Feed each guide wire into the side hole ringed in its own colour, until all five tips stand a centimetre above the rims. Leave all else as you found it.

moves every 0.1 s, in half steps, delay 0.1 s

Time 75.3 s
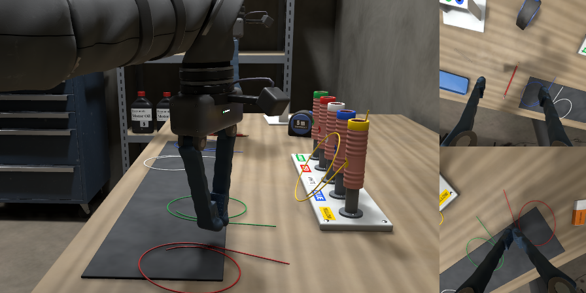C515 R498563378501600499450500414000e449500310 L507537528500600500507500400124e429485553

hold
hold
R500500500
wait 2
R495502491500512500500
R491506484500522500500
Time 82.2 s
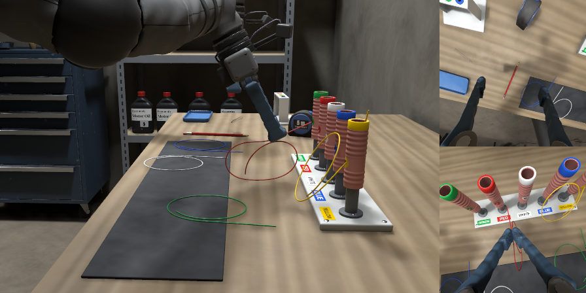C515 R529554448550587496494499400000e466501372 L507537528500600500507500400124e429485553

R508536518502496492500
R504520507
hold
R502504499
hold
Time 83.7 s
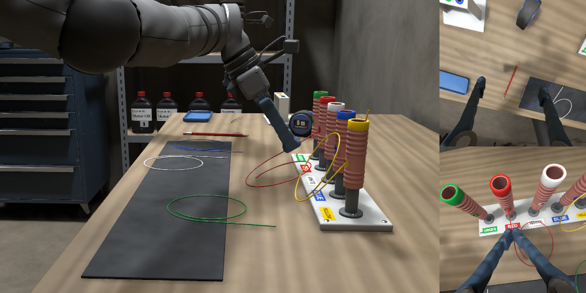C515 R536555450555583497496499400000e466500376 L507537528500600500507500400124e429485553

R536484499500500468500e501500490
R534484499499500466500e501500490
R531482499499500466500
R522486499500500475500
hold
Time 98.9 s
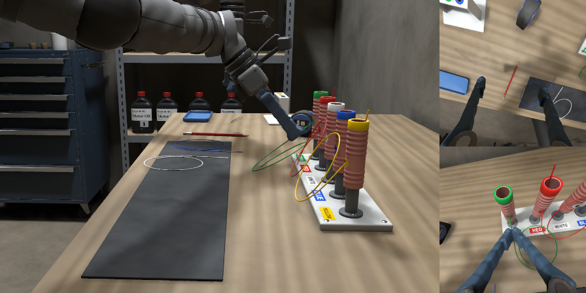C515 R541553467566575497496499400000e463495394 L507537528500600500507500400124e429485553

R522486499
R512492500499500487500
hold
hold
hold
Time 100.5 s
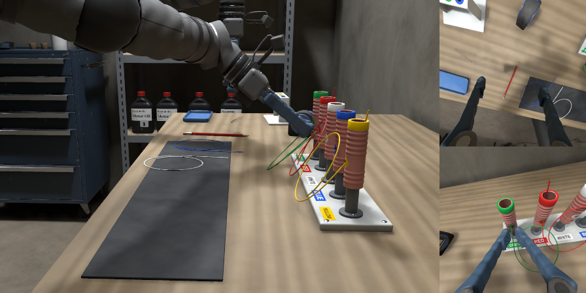C515 R545551467576565496495500400013e463495394 L507537528500600500507500400124e429485553

R487516501501500502500
R473534501499500503500
R463546502500500504500
R460548502500500504500
R471534502
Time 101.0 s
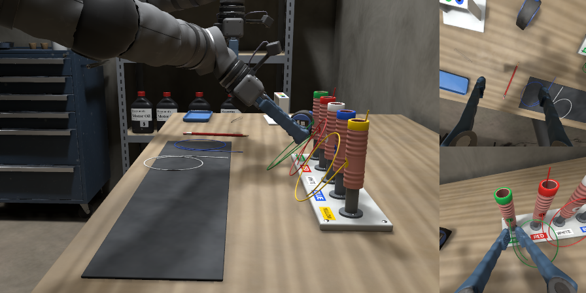C515 R540557467574567496495500400013e461499393 L507537528500600500507500400124e429485553

R484520500
hold
hold
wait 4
R499498503
hold
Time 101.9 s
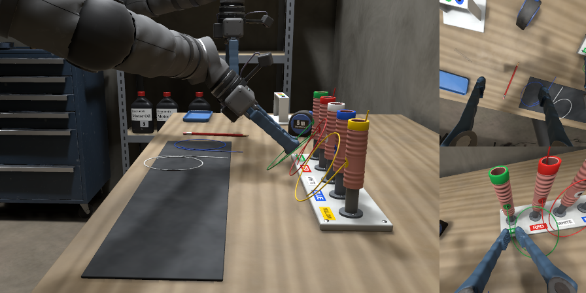C515 R538559467574567496495500400013e461501393 L507537528500600500507500400124e429485553

hold
R500500500
hold
hold
R500500500500500500487
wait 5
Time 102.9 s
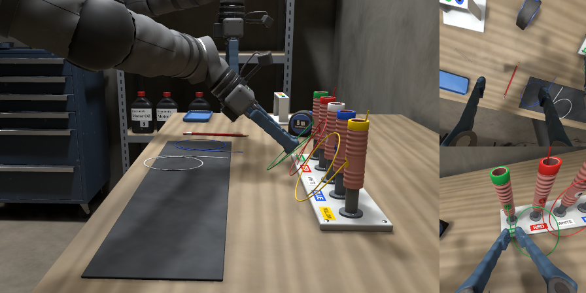C515 R538559467574567496495500400001e461501393 L507537528500600500507500400124e429485553

R504496500
R513486499e507484501
R521478497
R526472497
R527472499
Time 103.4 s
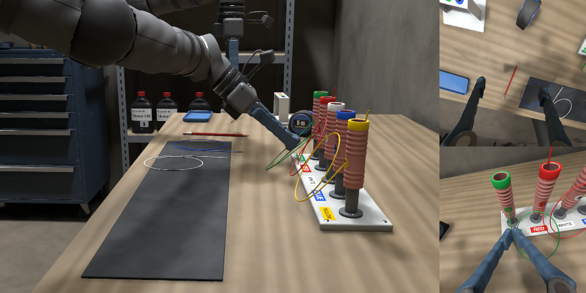C515 R540557467574567496495500400000e462498393 L507537528500600500507500400124e429485553

R527470499499500498500
R521476500
R513484499
hold
hold
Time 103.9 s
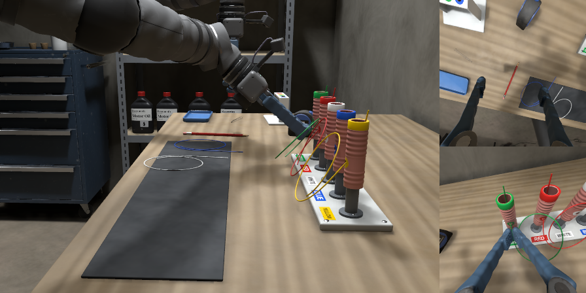C515 R544552467574567496495499400000e462496394 L507537528500600500507500400124e429485553

hold
hold
R500500500500500500515
hold
hold
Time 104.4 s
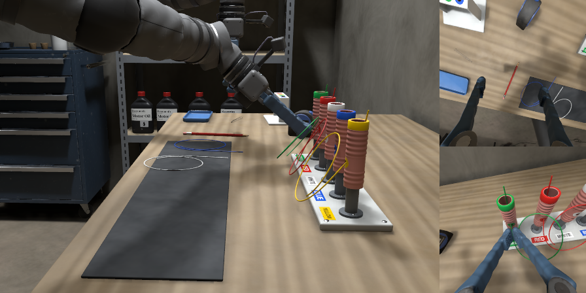C515 R545552467574567496495499400000e462496394 L507537528500600500507500400124e429485553

hold
hold
hold
R493494499 L491504484500504500460
R475478500 L474514453500510500460
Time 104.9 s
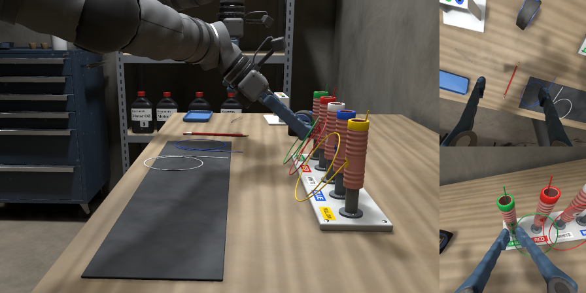C515 R545552467574567496495499400015e462496394 L507537528500600500507500400124e429485553

R451462490 L456526421500516500460
R430448468501500502500e521506431 L446534402500520500500
R422446438500500504500e525510404 L441538398498522501460
R432450405e523510384 L441542398498522501460
R449460382498500505540e517512374 L443544397498522501460
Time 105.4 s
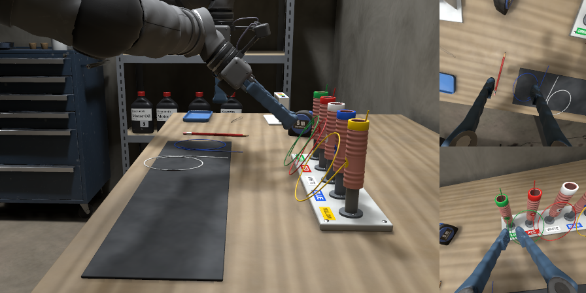C515 R531542459573568497496500400015e466497379 L496544509501600500493501400084e426489554

R464470369498502505540e511510366 L444548398499522503460
R474476361498502505540e503506366 L446552402499522503460
R480480360498502505540e496500365 L447558404498522501460
R485484357498502505540e489494364 L450562409498522501460
R490486357499502507531 L453564414500522500460
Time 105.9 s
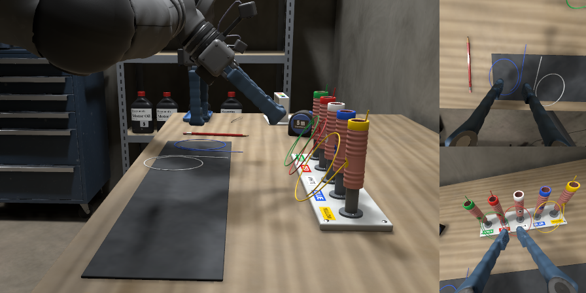C515 R525537434572570497496500400041e467498351 L486554490500600500479500402037e428497549

R493488355 L460558431500518500474
R496490356499502507500 L474540453500512500500
R496492356e459478367 L486522475
R499492357498500505500
R501492358498500505500
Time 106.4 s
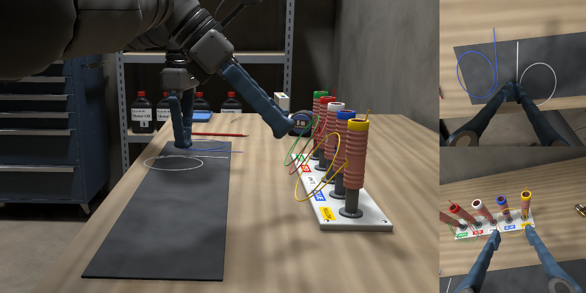C515 R524535404569573497496500400059e459495323 L480563479500600501469501405000e429503545

R501494358
R504494358501500506500
R503496357501500506500
R506494357
R504496358498502505500
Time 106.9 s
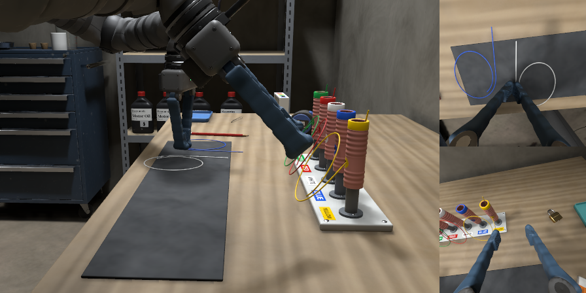C515 R524534372566575497496500400059e444489299 L479563479500600500469500405000e429503545

R504496379e431462429
R503498423499500503500
R501498465
hold
hold
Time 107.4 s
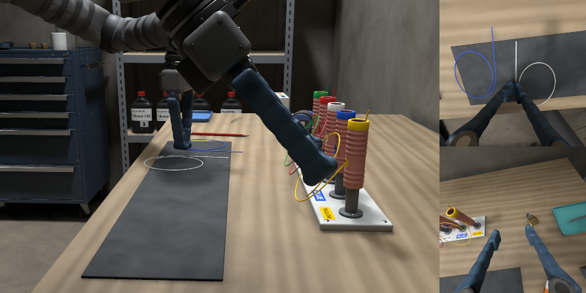C515 R525533356564576497496500400059e435484289 L479563479500600500469500405000e429503545

hold
L498504492500512500500
L496508484500522500500
L494514481500530500500
L496518484500530500500
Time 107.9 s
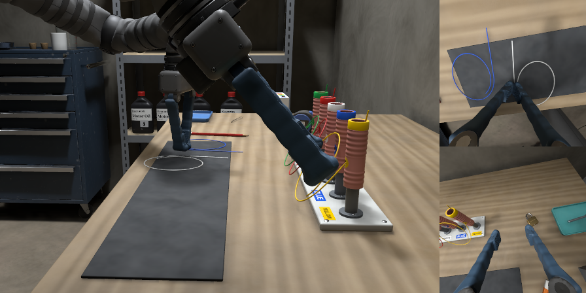C515 R525533356564576497496500400059e435484289 L479564477500600500460500408000e429504544

L497518490500522500500
L503514496e495518491
L515510498
L531504499
L558502498
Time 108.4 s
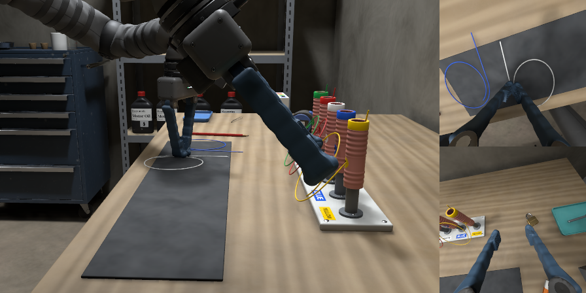C515 R525533356564576497496500400059e435484289 L481567476500600500451500413000e430507542

L583502497
L597502497
L599502498499500498500
L586502498
L565502498
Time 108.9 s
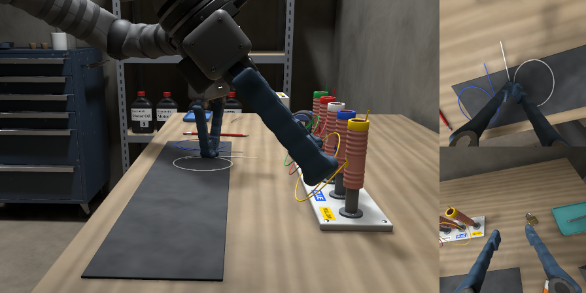C515 R525533356564576497496500400059e435484289 L499567475499600500451499413000e438506533

L540502498
L521498500501498497511
L512492500501486497500
L513486499500474500500
L533486498500464500500
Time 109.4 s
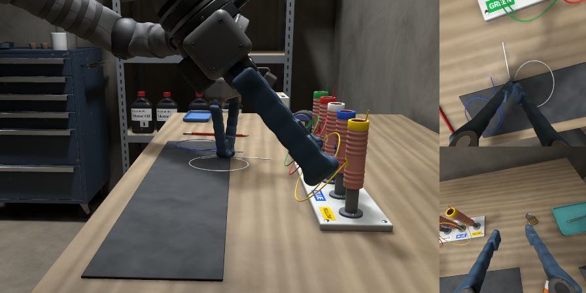C515 R525533356564576497496500400059e435484289 L503566475500600500456500410011e441505530

L553490496500460500500e527492467
L564496496500460500500
L564498496500462500500
L549498498501472497500
L530500500501482497500
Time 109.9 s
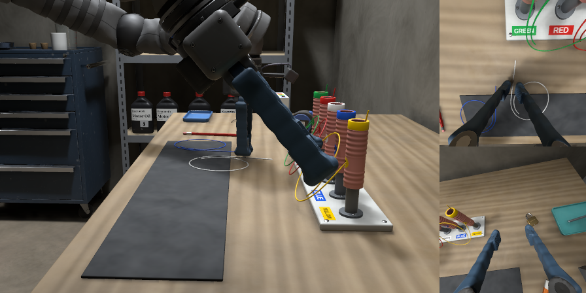C515 R525533356564576497496500400059e435484289 L516565474499600500483500401011e447503522

L513500499
hold
hold
hold
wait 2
L500512500500502500500
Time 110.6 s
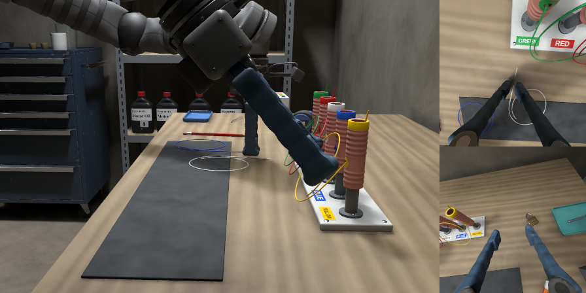C515 R525533356564576497496500400059e435484289 L517565474500600500486500401011e448503521

L499520498500504500500
L496522500
L489516501
L479508503
L474504503
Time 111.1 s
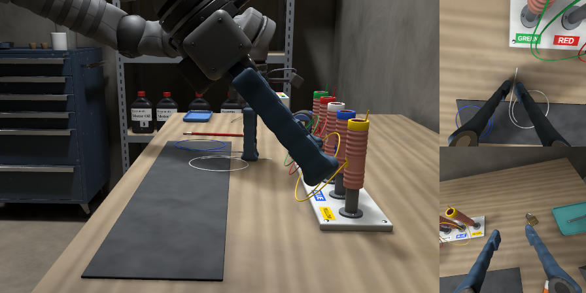C515 R525533356564576497496500400059e435484289 L515568474500600500484500401011e446505522

L477502504
L484504504
hold
L496504502501500502489
hold
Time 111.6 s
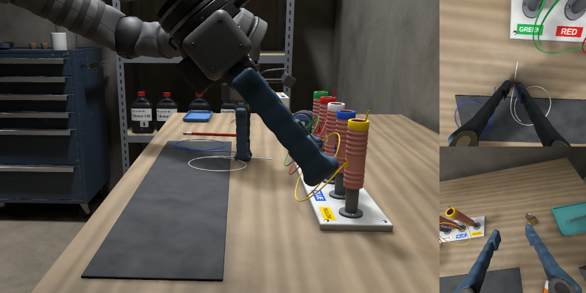C515 R525533356564576497496500400059e435484289 L512568474501600500484500401011e445505524

L498504501
hold
hold
hold
hold
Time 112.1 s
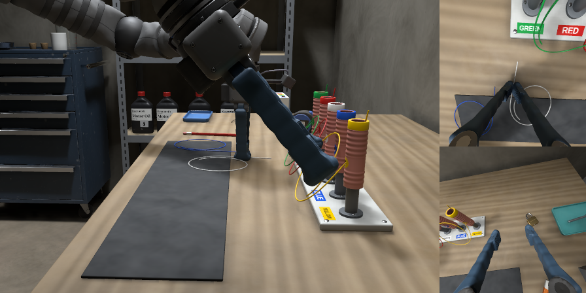C515 R525533356564576497496500400059e435484289 L512568474500600500484500401000e445505524

L500492500
L502480495499500498500
L512462464498498485500
L523450426497494470500
L534454392495492457500
L540464373494490453500
